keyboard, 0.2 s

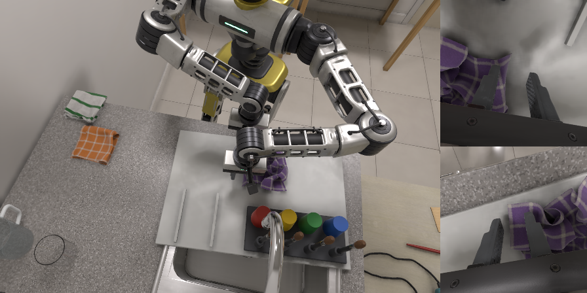R 103 788 440, 0 100 0, 98 0 -20, 29. L 86 787 310, 0 100 0, -99 0 10, 36. Base. Camera 1011, 3 89 46, 100 -3 0

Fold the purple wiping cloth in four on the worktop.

R> f8 L> d1 f9
